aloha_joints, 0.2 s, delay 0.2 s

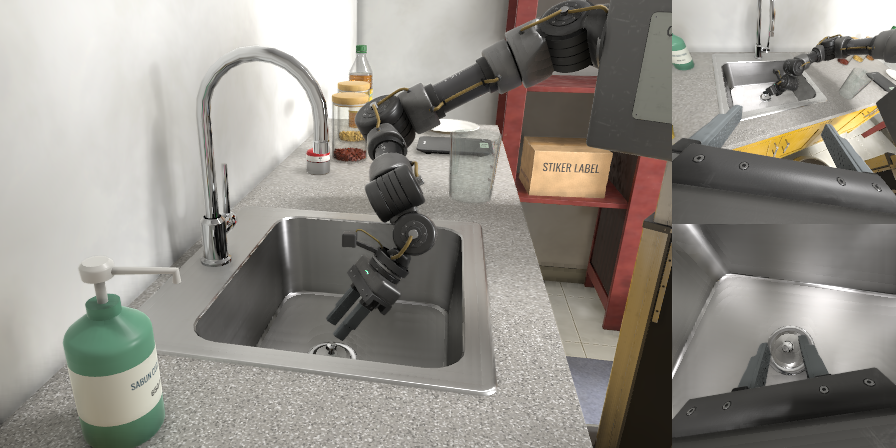R joints 49 48 -77 100 -49 -67 -35, 568 -383 67, 57 -33 -76, -50 -87 0, 40. L joints 71 45 -42 129 -61 13 -87, 451 81 457, 7 -88 -47, -100 -8 -1, 110. Torso joints 783. Camera 1154 206 598, -65 -66 -38, -71 70 0
[1.232, 0.786, -0.741, 2.258, -1.072, 0.219, -1.523, 1.00, 0.856, 0.843, -1.336, 1.753, -0.862, -1.170, -0.618, 0.36, 0.783]

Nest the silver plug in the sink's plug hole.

[1.231, 0.786, -0.741, 2.256, -1.072, 0.219, -1.525, 1.00, 0.913, 0.935, -1.315, 1.916, -0.915, -1.131, -0.680, 0.36, 0.783]
